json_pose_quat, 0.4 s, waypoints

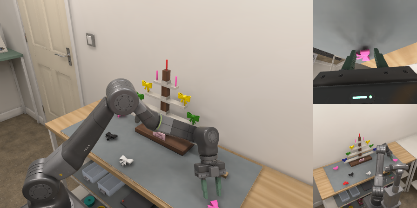R 463 -490 46, -31 -39 -87, 80 -60 -1, 45. Base. Camera -160 -703 773, 69 55 -48, 63 -78 2
{"arm": {"position": [0.463, -0.490, 0.046], "rotation": [0.110, 0.864, 0.432, -0.235], "gripper": 0.045}, "base": [0.000, 0.000, 0.000]}

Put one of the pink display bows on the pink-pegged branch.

{"arm": {"position": [0.456, -0.499, 0.028], "rotation": [0.110, 0.864, 0.432, -0.234], "gripper": 0.039}}
